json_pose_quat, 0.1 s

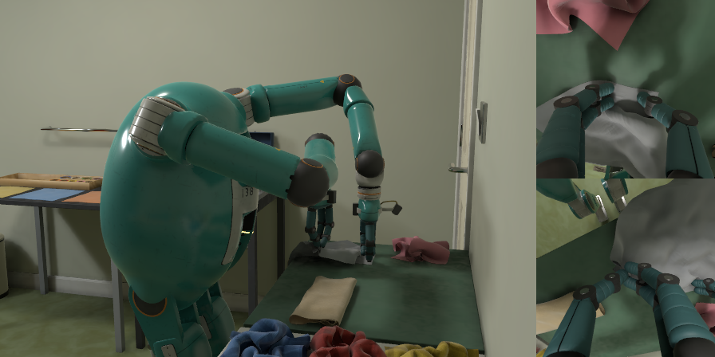R 298 56 887, 0 -1 -100, 35 94 -2, 0, tips 0 -5 146, 12 7 147, -12 3 146. L 414 150 837, 1 0 -100, 17 -99 0, 31, tips 0 24 145, 12 -24 146, -12 -24 146. Base. Camera 572 -1354 1299, -27 95 -17, 96 27 -1
{"right": {"position": [0.298, 0.056, 0.887], "rotation": [0.001, -0.176, -0.984, 0.008], "gripper": 0.000, "thumb": [0.000, -0.005, 0.146], "index": [0.012, 0.007, 0.147], "middle": [-0.012, 0.003, 0.146]}, "left": {"position": [0.414, 0.150, 0.837], "rotation": [0.002, -0.996, -0.086, -0.006], "gripper": 0.031, "thumb": [0.000, 0.024, 0.145], "index": [0.012, -0.024, 0.146], "middle": [-0.012, -0.024, 0.146]}, "base": [0.000, 0.000, 0.000]}

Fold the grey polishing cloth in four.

{"right": {"thumb": [0.000, 0.009, 0.139], "index": [0.012, -0.005, 0.141], "middle": [-0.012, -0.005, 0.141]}, "left": {"position": [0.414, 0.150, 0.834], "gripper": 0.030, "thumb": [0.000, 0.023, 0.145], "index": [0.012, -0.022, 0.146], "middle": [-0.012, -0.022, 0.146]}}
